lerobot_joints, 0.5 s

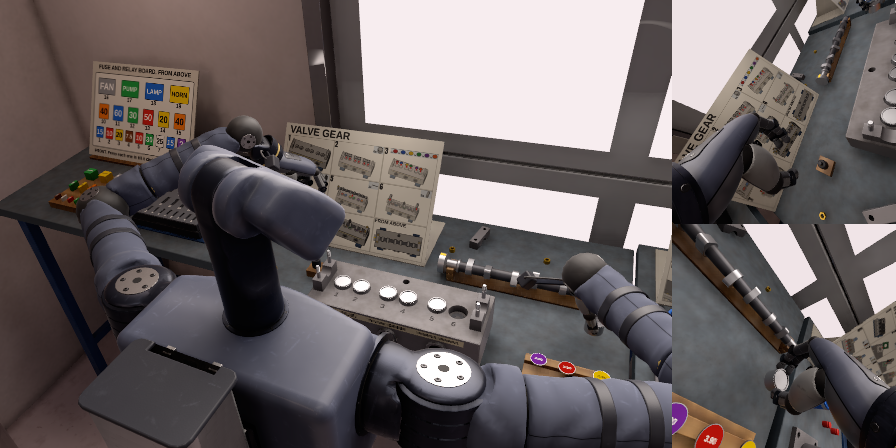R joints 77 73 -86 111 46 -64 43, 546 -396 68, 1 -27 -96, 100 2 1, 28, tips 15 25 124, 24 68 125, 6 69 125, -10 40 60, -21 40 54. L joints 87 59 -73 104 89 -68 5, 555 228 201, 0 1 -100, -78 63 1, 40, tips 14 -19 124, 24 -75 125, 6 -74 125, -10 -40 66, -21 -39 60. Torso joints 620. Base. Camera -323 -330 874, 71 39 -58, 43 -90 -8
{"right_j1.pos": 77.3, "right_j2.pos": 72.7, "right_j3.pos": -86.3, "right_j4.pos": 110.8, "right_j5.pos": 46.5, "right_j6.pos": -64.1, "right_j7.pos": 42.5, "right_grip.pos": 30, "right_thumb_x.pos": 15.1, "right_thumb_y.pos": 25.1, "right_thumb_z.pos": 124.1, "right_index_x.pos": 23.8, "right_index_y.pos": 68.4, "right_index_z.pos": 125.4, "right_middle_x.pos": 6.1, "right_middle_y.pos": 68.8, "right_middle_z.pos": 124.8, "right_ring_x.pos": -9.8, "right_ring_y.pos": 39.9, "right_ring_z.pos": 60.3, "right_little_x.pos": -20.9, "right_little_y.pos": 40.1, "right_little_z.pos": 54.1, "left_j1.pos": 87.0, "left_j2.pos": 59.4, "left_j3.pos": -72.6, "left_j4.pos": 103.6, "left_j5.pos": 88.5, "left_j6.pos": -68.2, "left_j7.pos": 5.4, "left_grip.pos": 42, "left_thumb_x.pos": 14.5, "left_thumb_y.pos": -19.5, "left_thumb_z.pos": 123.8, "left_index_x.pos": 23.8, "left_index_y.pos": -74.5, "left_index_z.pos": 125.2, "left_middle_x.pos": 6.4, "left_middle_y.pos": -74.4, "left_middle_z.pos": 124.9, "left_ring_x.pos": -9.7, "left_ring_y.pos": -40.3, "left_ring_z.pos": 66.1, "left_little_x.pos": -21.5, "left_little_y.pos": -39.2, "left_little_z.pos": 59.8, "t1.pos": 620.4, "forward.pos": 0.0, "left.pos": 0.0, "turn_left.pos": 0.0}

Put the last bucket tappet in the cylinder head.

{"right_j1.pos": 87.6, "right_j2.pos": 68.9, "right_j3.pos": -81.0, "right_j4.pos": 122.2, "right_j5.pos": 55.3, "right_j6.pos": -82.2, "right_j7.pos": 45.0, "right_grip.pos": 14, "right_thumb_x.pos": 17.2, "right_thumb_y.pos": 44.4, "right_thumb_z.pos": 119.1, "right_index_x.pos": 22.8, "right_index_y.pos": 57.4, "right_index_z.pos": 122.5, "right_middle_x.pos": 6.1, "right_middle_y.pos": 59.9, "right_middle_z.pos": 121.8, "right_ring_x.pos": -9.8, "right_ring_y.pos": 40.9, "right_ring_z.pos": 57.3, "right_little_x.pos": -21.4, "right_little_y.pos": 41.3, "right_little_z.pos": 51.2, "left_j1.pos": 86.9, "left_j2.pos": 59.5, "left_j3.pos": -72.6, "left_j4.pos": 103.7, "left_j5.pos": 88.5, "left_j6.pos": -68.1, "left_j7.pos": 5.3, "left_grip.pos": 42, "left_thumb_x.pos": 14.7, "left_thumb_y.pos": -19.7, "left_thumb_z.pos": 123.8, "left_index_x.pos": 23.8, "left_index_y.pos": -74.7, "left_index_z.pos": 125.3, "left_middle_x.pos": 6.3, "left_middle_y.pos": -74.1, "left_middle_z.pos": 124.8, "left_ring_x.pos": -9.7, "left_ring_y.pos": -40.4, "left_ring_z.pos": 66.2, "left_little_x.pos": -21.3, "left_little_y.pos": -39.2, "left_little_z.pos": 59.8, "t1.pos": 621.4, "forward.pos": 0.0, "left.pos": 0.0, "turn_left.pos": 0.0}
